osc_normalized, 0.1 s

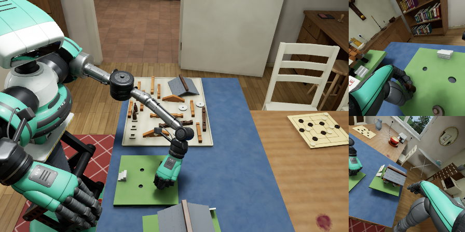R 378 -461 400, 0 0 -100, 100 0 0, 96, tips 15 -12 123, 21 106 124, 4 106 125, -13 107 122, -28 104 102. L 515 -120 44, -9 3 -100, 36 93 0, 9, tips 15 -31 124, 25 -59 126, 6 -52 124, -10 -43 56, -22 -42 51. Base. Camera 621 -741 915, -8 76 -64, 99 13 3

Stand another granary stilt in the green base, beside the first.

[0.000, 0.000, 0.000, 0.000, 0.000, 0.000, -1.00, 0.000, 0.000, 0.000, 0.000, 0.000, 0.000, 0.000, 0.000, 0.000, 0.000, 0.000, 0.000, 0.000, 0.000, 0.000, 0.002, -0.001, 0.004, 0.000, 0.000, 0.000, 0.75, -0.002, 0.009, 0.001, 0.001, -0.006, 0.001, 0.000, -0.008, 0.000, 0.000, 0.000, 0.000, 0.000, 0.000, 0.000, 0.000, 0.000, 0.000]
